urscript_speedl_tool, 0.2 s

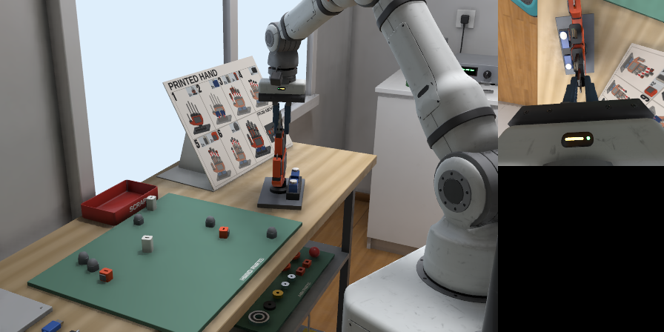R 80 438 1391, 0 100 0, -99 0 13, 13. Base. Camera 600, 0 36 93, 100 0 0

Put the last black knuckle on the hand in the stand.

speedl(in_tool([0.000, 0.000, 0.000, 0.00, 0.03, 0.00]), a=5)
rq_move(189)
set_base([0.000, 0.000, 0.00])
